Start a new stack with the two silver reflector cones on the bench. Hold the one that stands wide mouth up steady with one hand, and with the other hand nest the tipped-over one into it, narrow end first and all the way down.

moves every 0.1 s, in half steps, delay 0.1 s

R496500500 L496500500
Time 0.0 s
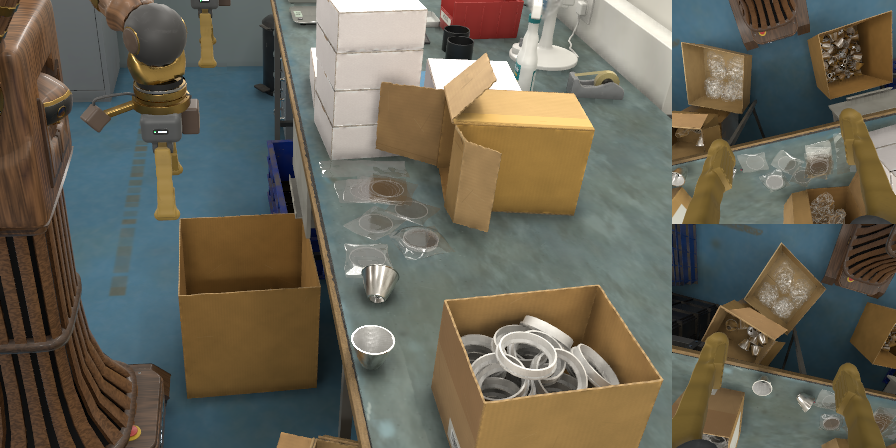C534 R450639474500600501487499599100e391566523 L446637595500600500487500599100e377568631

L496498500
R502504500498502498500
R510510499498508498500
R520520501496512496500e542524494
R530528500494518494500e544526492
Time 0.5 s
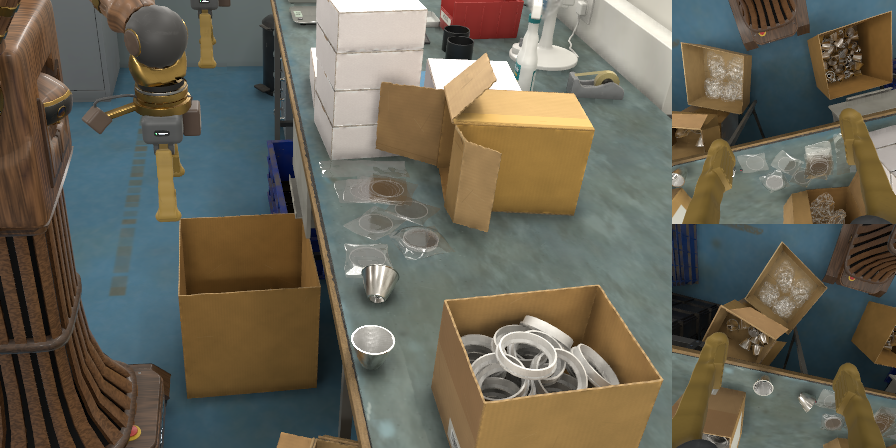C534 R452640474501600499490501599100e393567523 L446637595500600500487500599100e377568631

R540538500492524492500e548530491
R548548503489528489500e554536493
R558558507489534487500e558540493
R567564510491538482500e562544493
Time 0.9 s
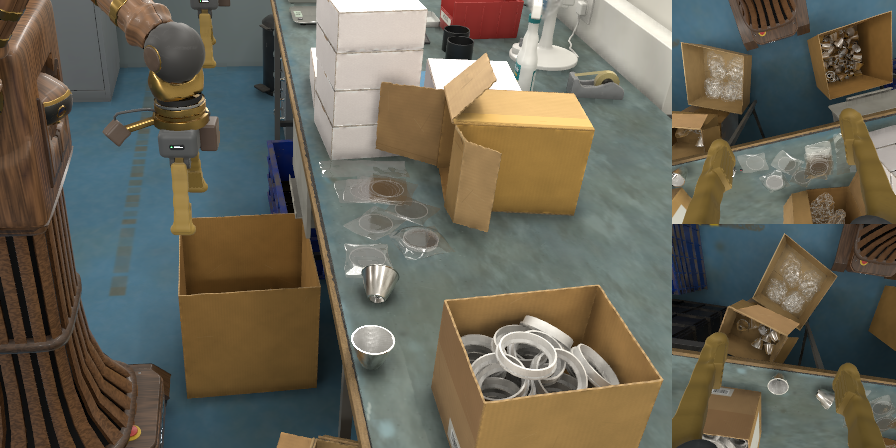C534 R459647474505600494504506600100e397570522 L446637595500600500487500599100e377568631

R573572514493544478500e566548492
R579578520494548472500e566552492
R586584527498552468500e568556492
R588588535504556464500e570562492
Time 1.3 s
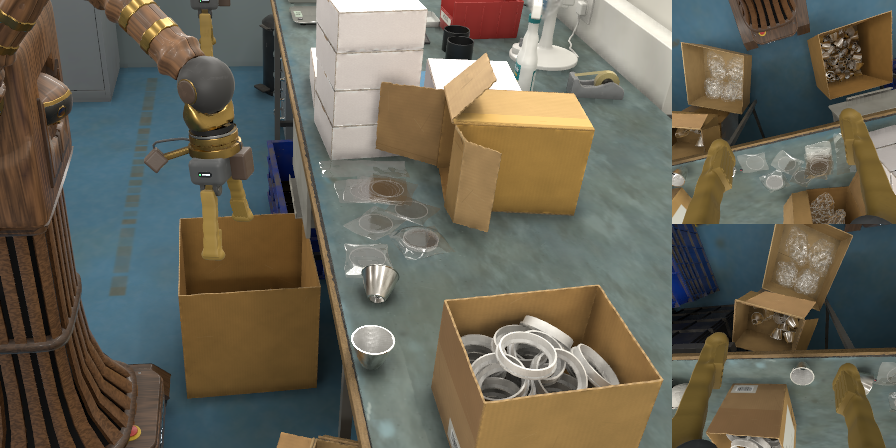C534 R473660477515598487532508594100e404575521 L446637595500600500487500599100e377568631

R589590543510558459500e570566494
R589592553516562455500e568570494
R588592561521564453500e568574494
R584590569529568450500e566578494
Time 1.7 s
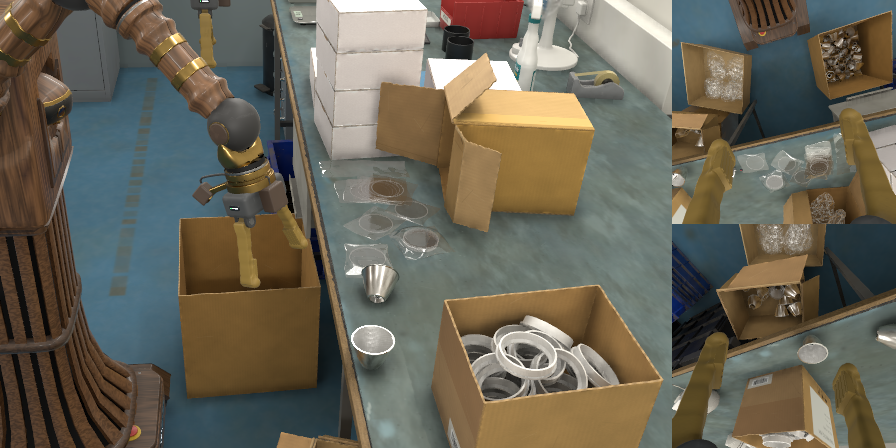C534 R487674483530594484560495580100e410580520 L446637595500600500487500599100e377568631

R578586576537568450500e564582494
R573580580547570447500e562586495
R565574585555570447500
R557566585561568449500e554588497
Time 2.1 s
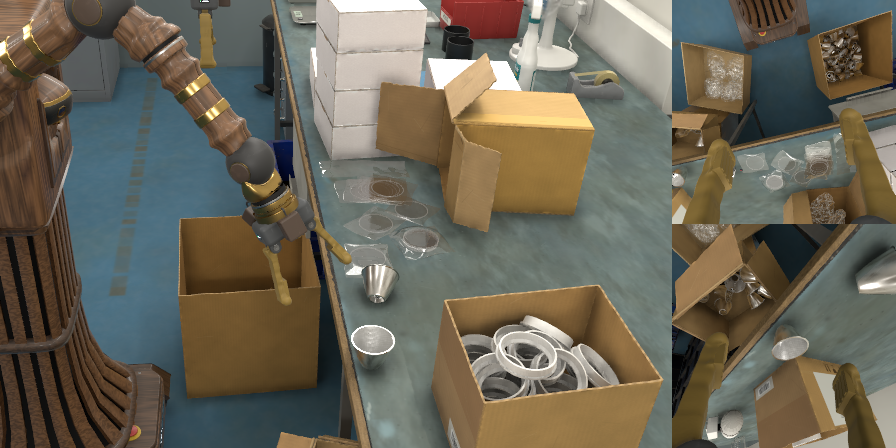C534 R504692498552584486581456540100e419592517 L446637595500600500487500599100e377568631

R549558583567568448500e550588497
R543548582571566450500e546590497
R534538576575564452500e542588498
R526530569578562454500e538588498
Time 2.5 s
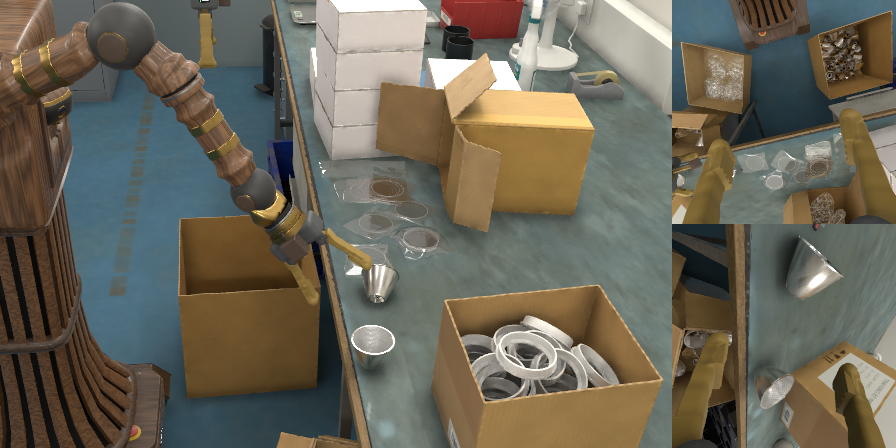C534 R512701511569572491571430491100e424600516 L447637595500600500487500599100e377568631

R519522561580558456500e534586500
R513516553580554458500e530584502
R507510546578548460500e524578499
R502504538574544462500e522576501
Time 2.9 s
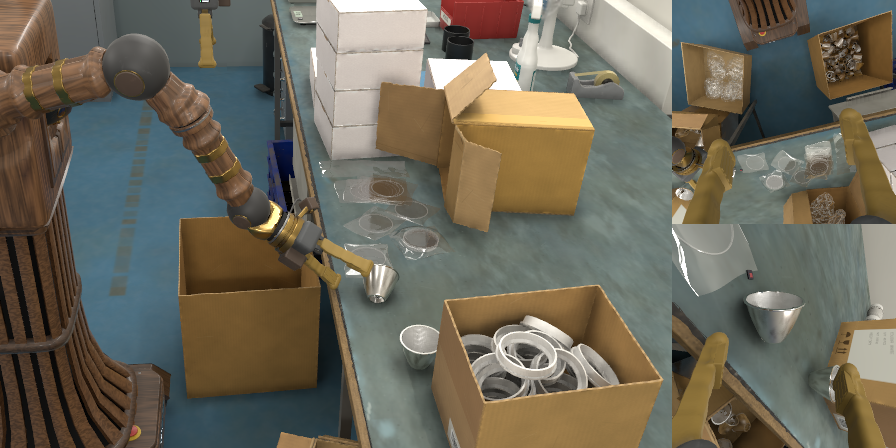C534 R517706523585552493534436431100e429613514 L447637595500600500487500599100e377568631

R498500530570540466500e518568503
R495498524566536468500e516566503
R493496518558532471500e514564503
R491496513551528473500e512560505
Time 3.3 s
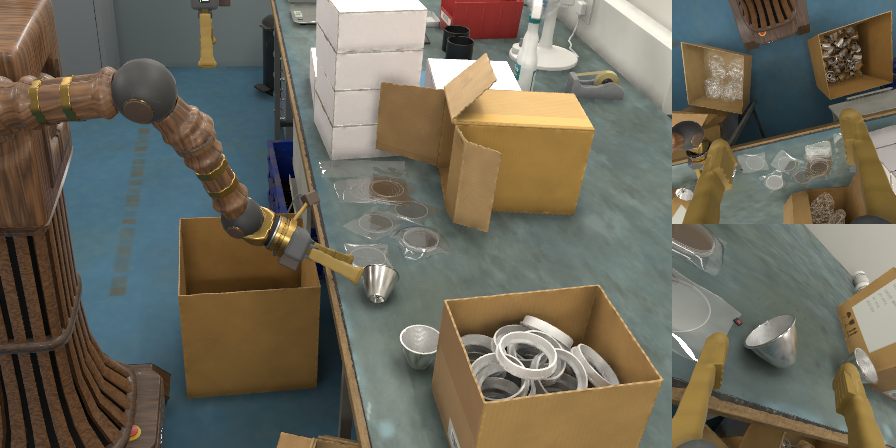C534 R517707529592537490503467406100e431621513 L446636595500600500487500599100e377568631

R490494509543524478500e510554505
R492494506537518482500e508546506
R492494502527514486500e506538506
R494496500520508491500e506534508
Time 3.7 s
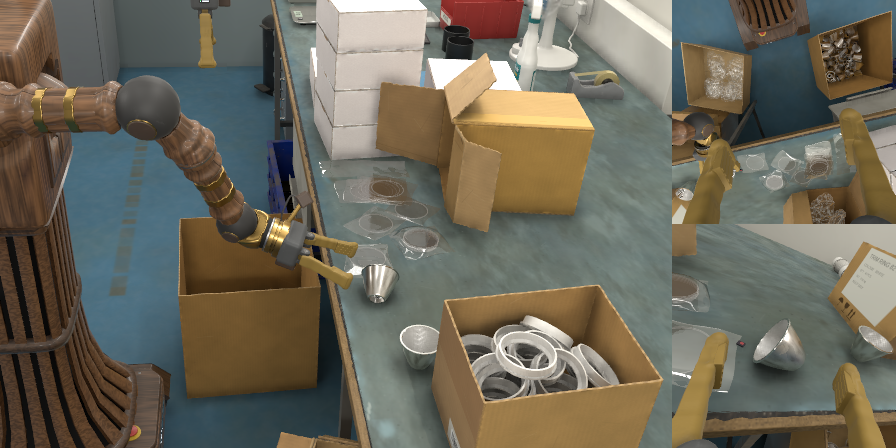C534 R517706530595528486487493401100e432625512 L446637595500600500487500599100e377568631

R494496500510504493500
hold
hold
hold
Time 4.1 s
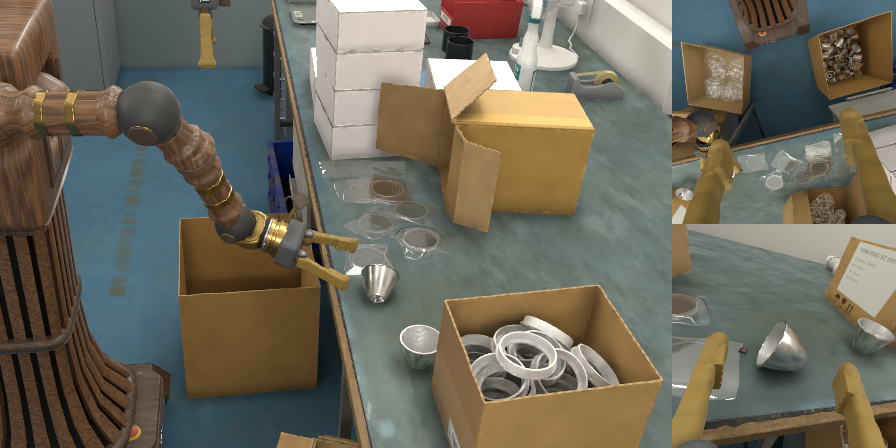C534 R516706531595526485484500401100e432626511 L446637595500600500487500599100e377568631

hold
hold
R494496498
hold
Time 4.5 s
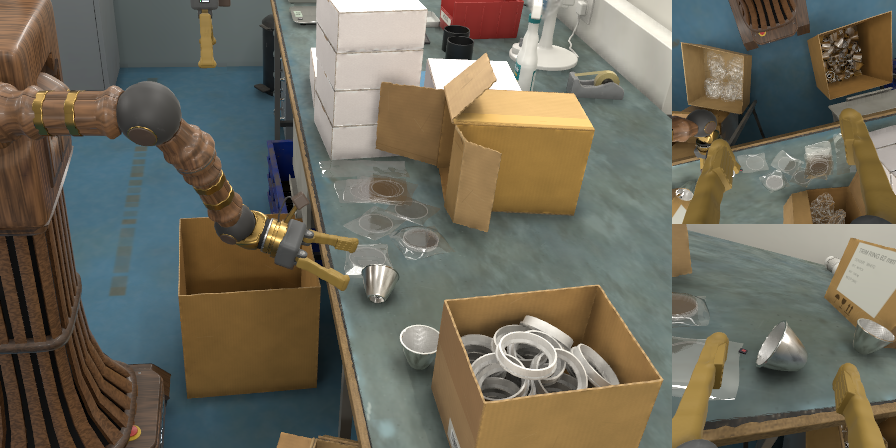C534 R516706531595526485484500401100e432626511 L446637595500600500487500599100e377568631

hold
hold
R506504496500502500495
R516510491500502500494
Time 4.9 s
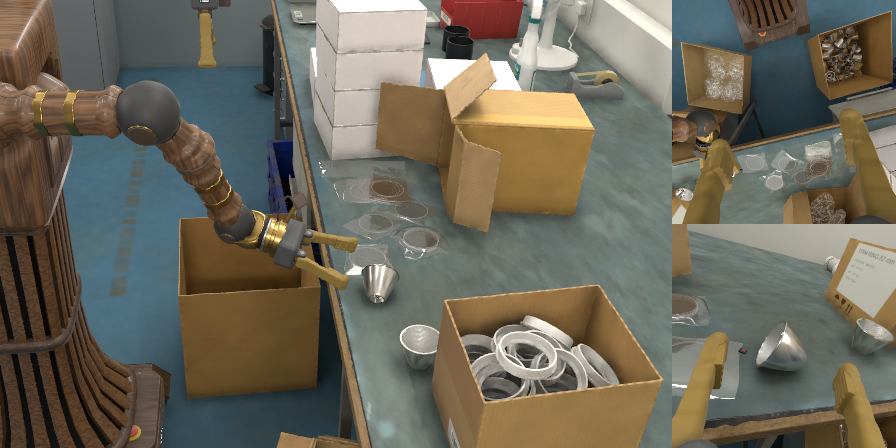C534 R516706530595526485484500401100e432626511 L446637595500600500487500599100e377568631

R533522486
R549530481500502500500
R559530481
R559528483
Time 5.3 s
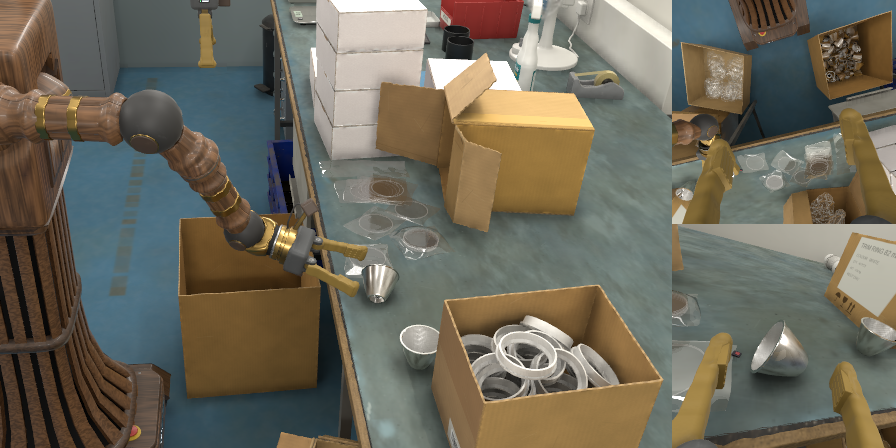C534 R523710528595526483483500401094e433633513 L446637595500600500487500599100e377567631

R553520485
R545516489 L496498500
R536510490
R526506493
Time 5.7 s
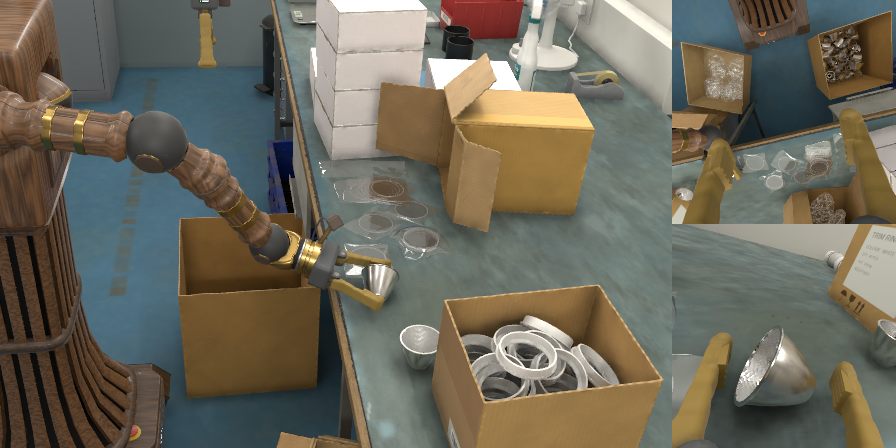C534 R533714526595526483483500402094e433641515 L447637595500600500487500599100e377567631

R514502495
hold
hold
hold
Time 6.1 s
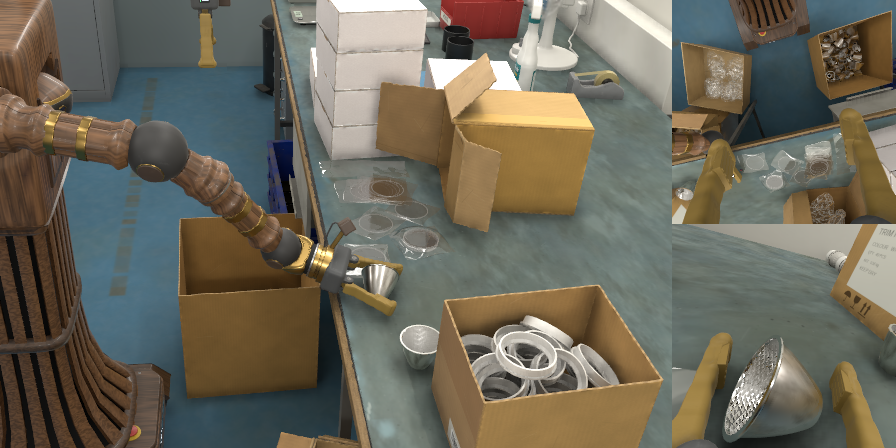C534 R537715525595526483483500402094e433644516 L447636595500600500487500599100e377568631

R494496498500502500460
R494496498500502500460
R494496498500500500460
R494498496500500500462
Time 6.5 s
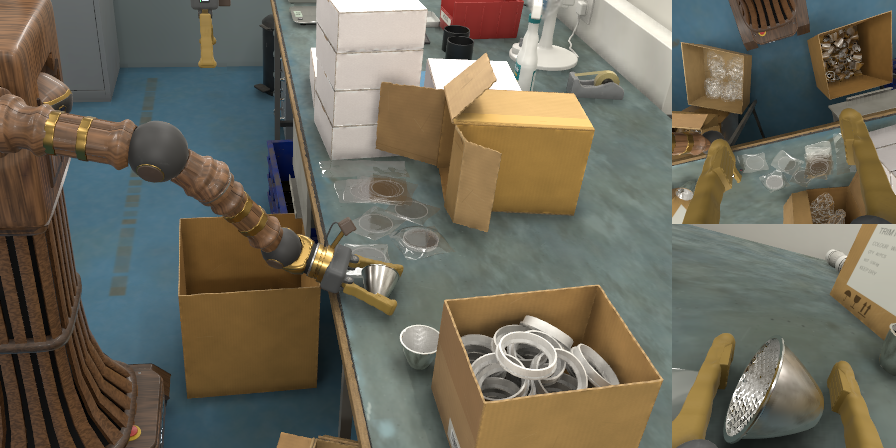C534 R537715525595526483482500402073e433644516 L447636595500600500487500599100e377568631

hold
hold
R494496496
R494492498
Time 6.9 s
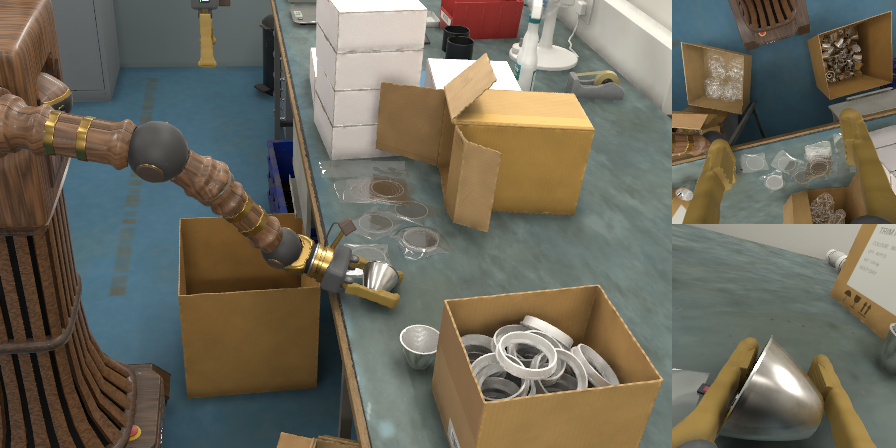C534 R537715525595526483482501402050e433644516 L446636595500600500487500599100e377568631

R494484498
R494472498
R494466498
R496468498
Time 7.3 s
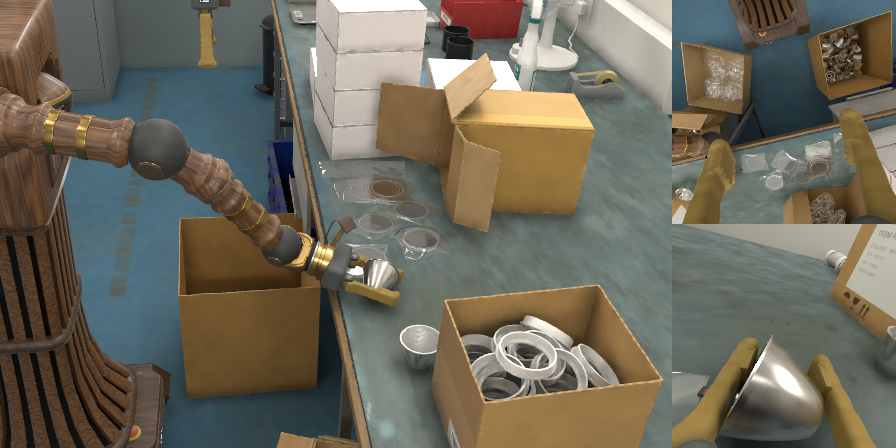C534 R537713525595526483482500402050e433641515 L447637595500600500487500599100e377568631

R496476496
R496484496
R494490496
hold
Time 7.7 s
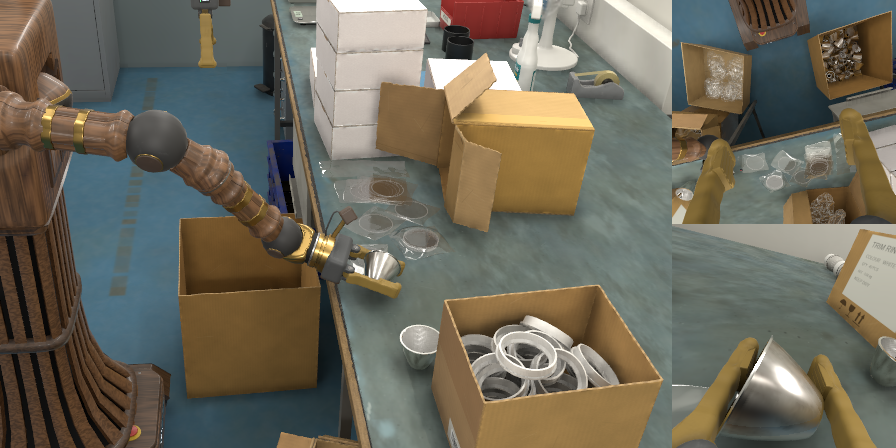C534 R537709525595526483482500402050e433638514 L447637595500600500487500599100e377568631

hold
hold
R480492505504492498500 L504508494494496496500
R465486516510484495500 L513522487488492495500
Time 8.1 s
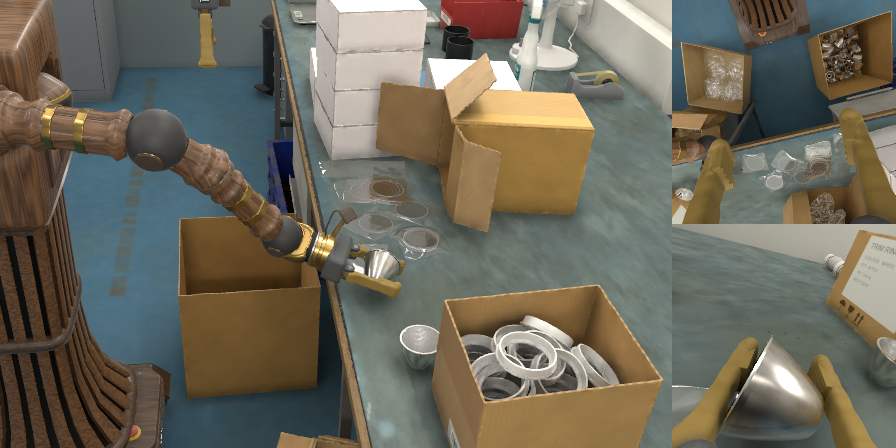C534 R537709525595526483483500402050e433637514 L447637595500600500487500599100e377568631

R438478534520470493500e490498436 L527542476475486489500
R417474555528458490500e478512397 L540560470465482486500
R402470578535448486500e467536380 L550572463457476482500e553536521
R395466594539442482500e460560386 L556576459453474481500e572548540
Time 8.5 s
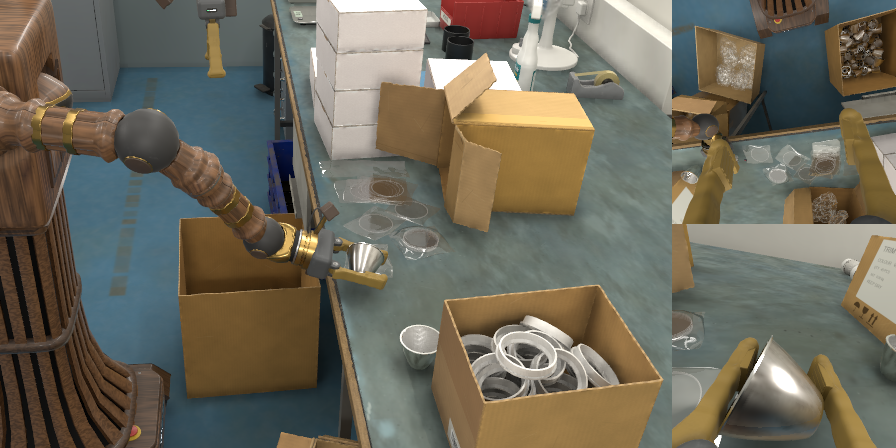C534 R528707530597524499497510401050e431634503 L451643592505599488481512597100e379569633

R396462604539438482500e455576402 L558578457451472481500
R400458604539438482500e458582426 L558578459451474481500
R415454593533446484500e467572454 L552570463455476480500
R428456580529454486500e479558477 L544560467461478482500
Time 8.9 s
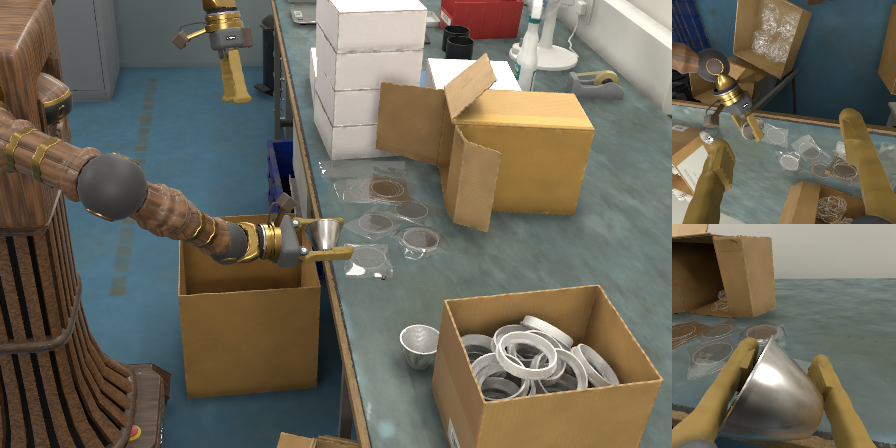C534 R511701548592511536532531410050e423643483 L462657585519591463469541586100e388574640

R436456574525460489500e475568481 L540554470465480484495
R440452571521466489500e479568491 L544558467463480486500
R442446567518472491500e484556497 L550566459461478484491
R449446561512482493500e498528508 L552570455465480486500
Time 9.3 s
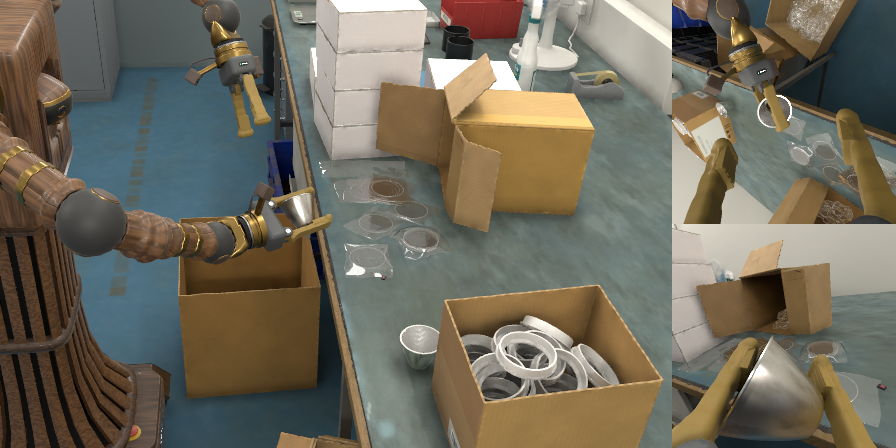C534 R500693561581497559554541427050e417653476 L470668579533578447464562569095e397583647

R461452550e509510516 L550568455473484487500
R472464536502496498500 L540556462483490491500
R479474523 L526540470
R487484515 L513522483
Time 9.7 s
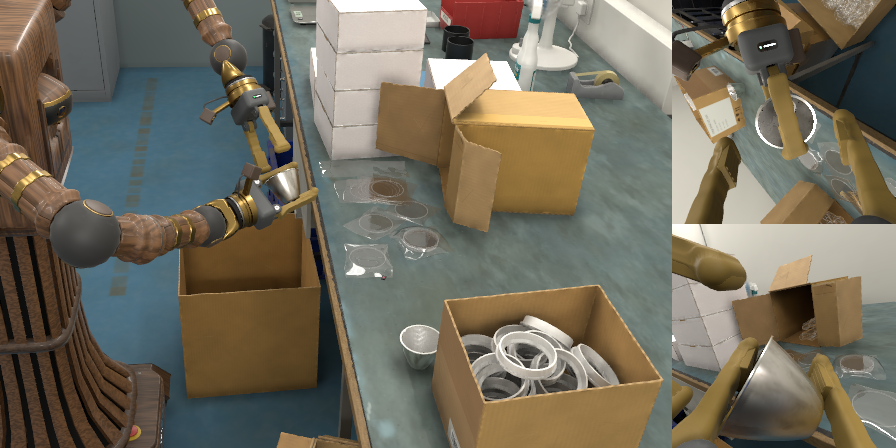C534 R492685571576492565561543434050e416655475 L480681571544565438462576553090e409601648

L503508490498500498469
R494494502
hold
hold
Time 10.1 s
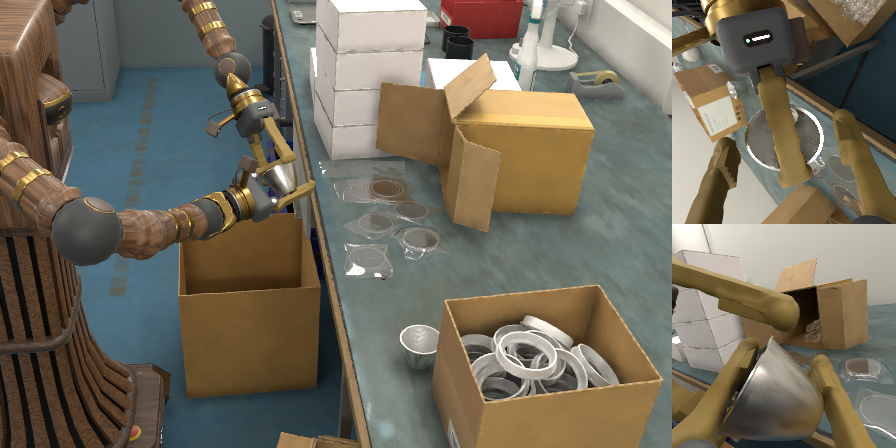C534 R491684572576492565561543434050e416654475 L482683569545564438463577552090e410603648

R496498500
hold
hold
hold
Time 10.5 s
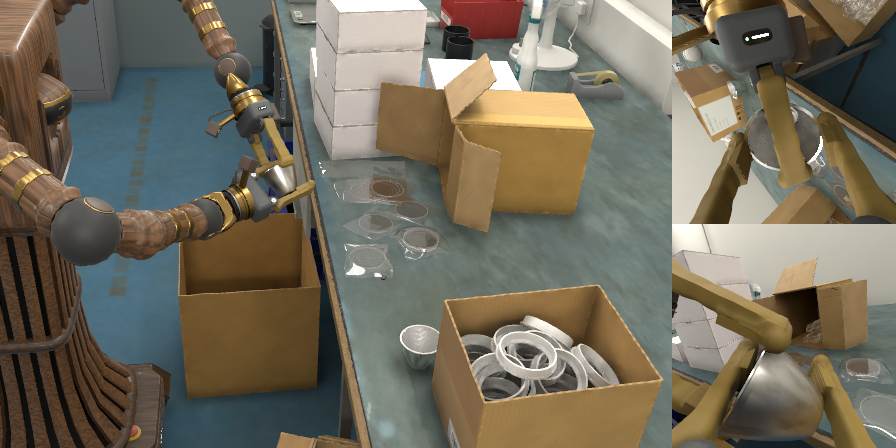C534 R491684572576492565561543434049e416654475 L482683569545564438463577552063e410603648

hold
hold
hold
hold
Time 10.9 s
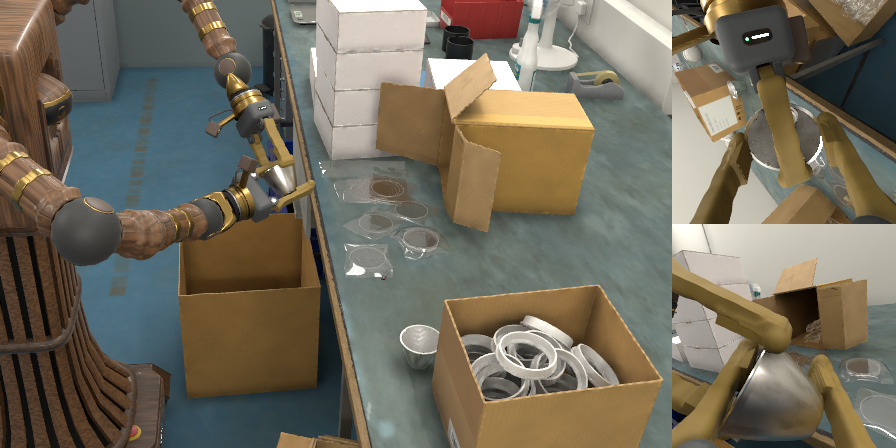C534 R491684572576492565561543434049e416654475 L482683569545564438463577552063e410603648

L492496500
hold
hold
L494496498
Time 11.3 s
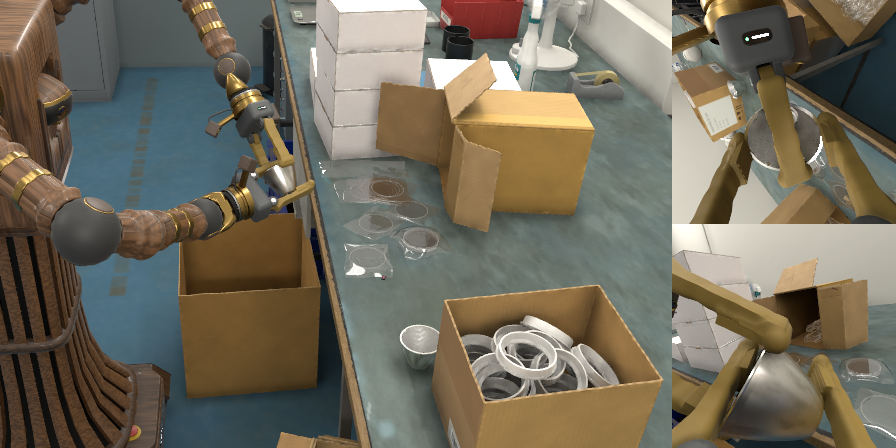C534 R491684572575492565562543434049e416654475 L481683569545564438463577552063e410603648

hold
hold
R498498500500500500535
hold
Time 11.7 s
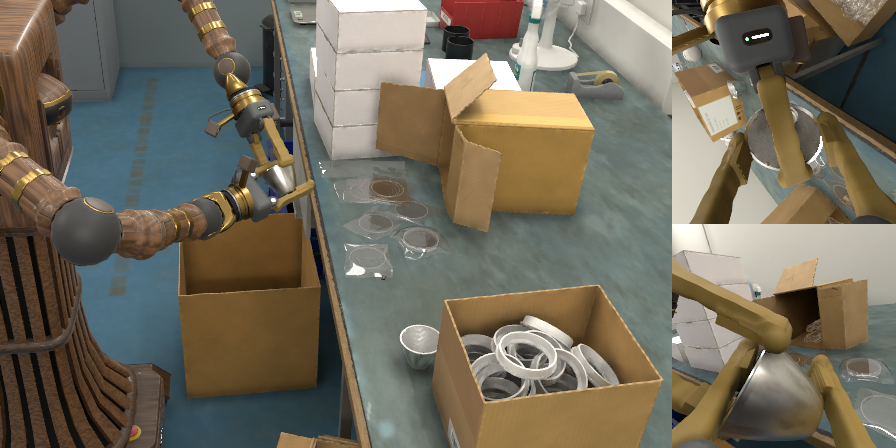C534 R491684572575492565562543434049e416654475 L481682569545564438463577552063e410603648

hold
hold
hold
hold
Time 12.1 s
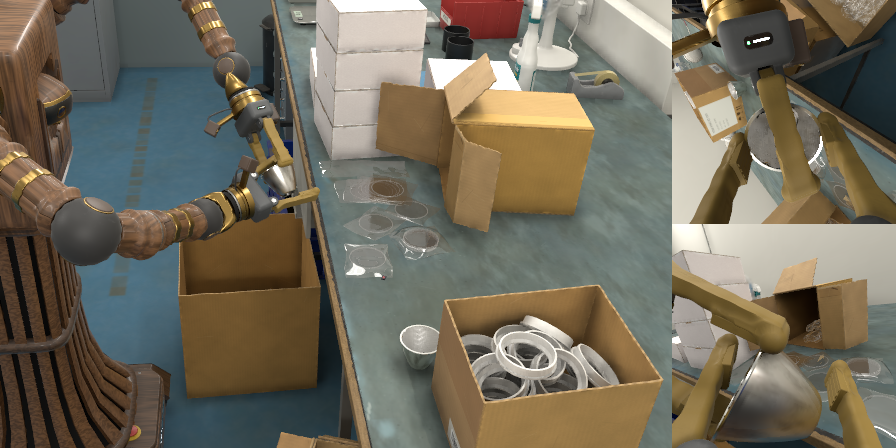C534 R491684572576492565561543434085e416654475 L481682569545564438463577552063e410602648

R492498496500500500504
R483498489
R466500474500500500508
R446502457
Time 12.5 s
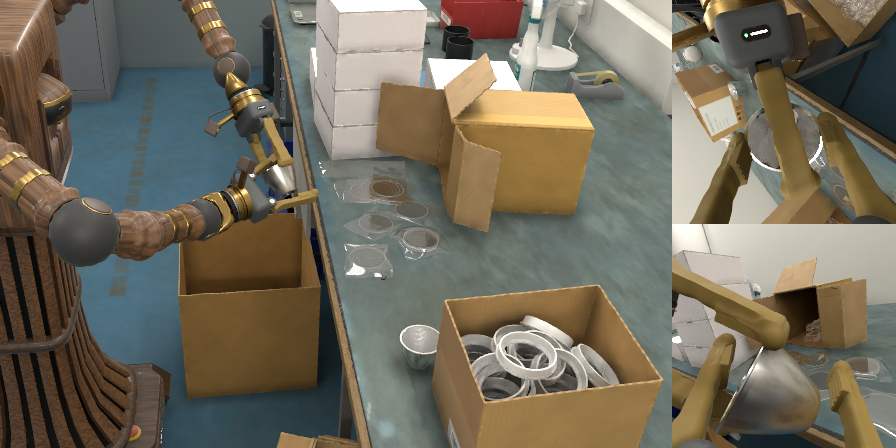C534 R489684570576492565561543434093e414654473 L481682569545564438463577552063e410602648

R431506440
R424506428
R431508420500502500500 L496498500502502500500
R459508408496506500500 L494498502504504502500
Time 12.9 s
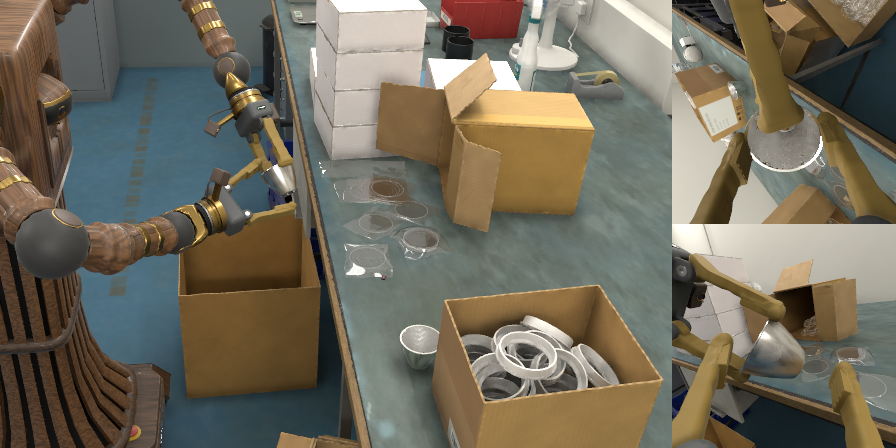C534 R478685558576493565561544434093e404653462 L481682569545564438463577553063e410602648

R494512396492516502503 L490498509508510502500
R536516384484532507500 L485498515516516501500
R563520378479546511500 L483500521522524501500
R583524375473558516500 L479500525528528502500
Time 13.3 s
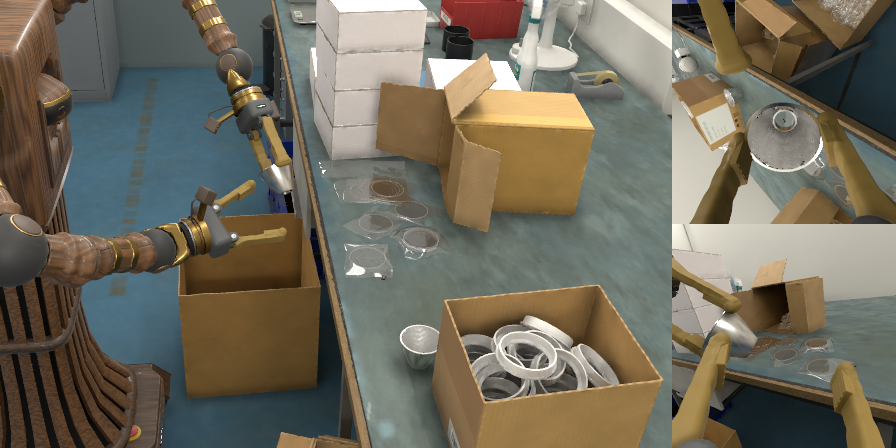C534 R481688539585500552548540422096e396649455 L479682571539570439468572562063e409600647

R591528377469564518500 L480502529530530504500
R596530381467568518500 L478500531532532504500
R600530384465570518500 L478502531532534504500
R602532388465570520500 L478500531532534504500
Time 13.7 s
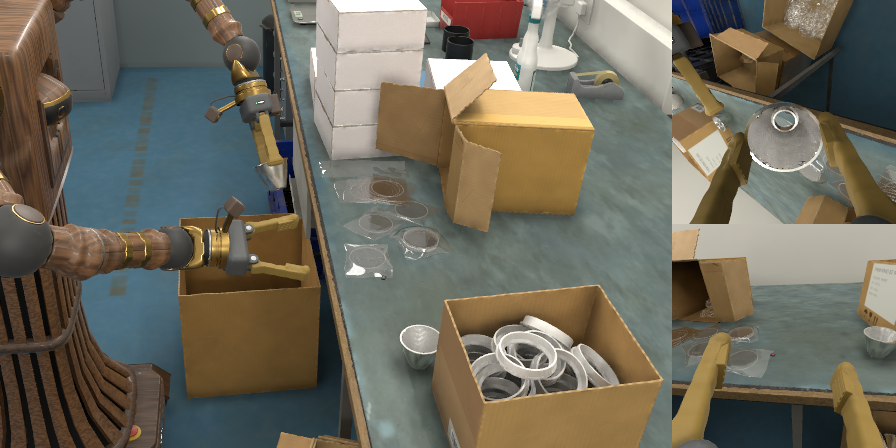C534 R499693518598515514510526404096e401646458 L476683577526581447480558579063e407597644

R604532394465568520500 L478500531532532504500
R605532400469564518500e596514601 L478500531532532504500
R603530408473554516500e588526607 L478500531532532504500
R598528420481540511500 L478500531532534502500
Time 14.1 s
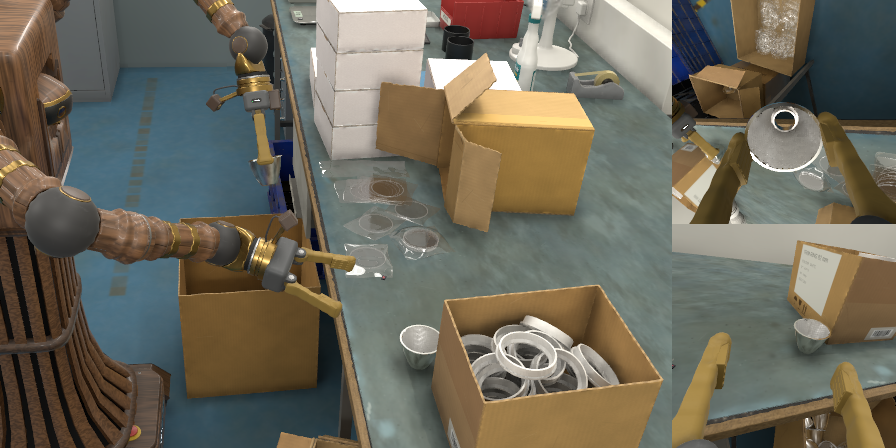C534 R518700500593524474471506404096e414647471 L473683582515591460496541591063e406595641

R583522437488526507500 L478500531532534502500
R560518459 L478502531532532504500
R537510476498506502500 L478500531532532504500
R517504489 L478500531532532504500
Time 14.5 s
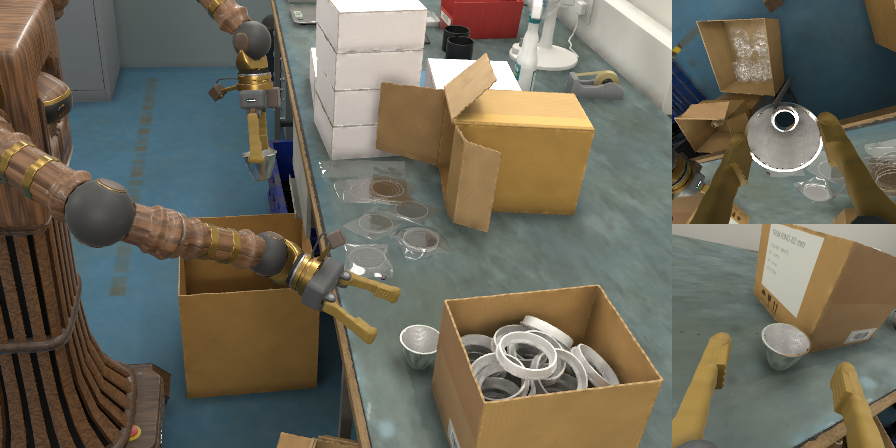C534 R531703491589526462460500408096e420650481 L470684588506597476514523596063e406594636

L478498531530532504500
L480498531530532502500
L482498529526528503500
L483500523522522503500
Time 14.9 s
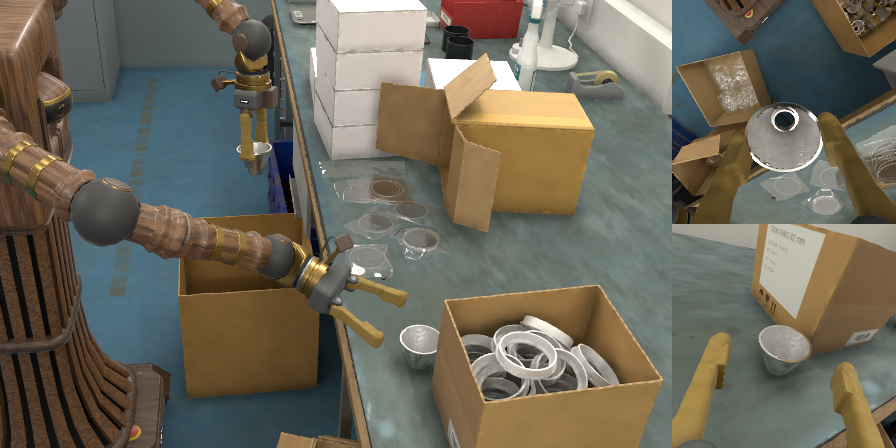C534 R532703490589526461460500408096e421650481 L467684593501600491530508595063e405594633

L489498515514514501500
L492498506508508502500
hold
hold
